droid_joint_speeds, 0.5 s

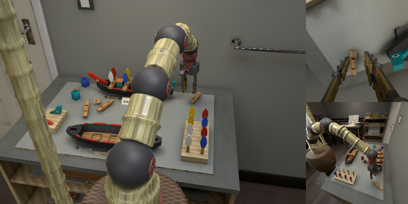R joints 9 54 13 54 -2 50 14, 841 -139 118, 13 -5 -99, 37 93 0, 40. Torso joints 317. Base. Camera -445 -139 966, 80 13 -59, 15 -99 -1

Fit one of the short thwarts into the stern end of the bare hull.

[0.06, 0.57, -0.26, -0.60, -0.01, 0.30, 0.03, 0.70, 0.000, 0.000, 0.000, 0.000]
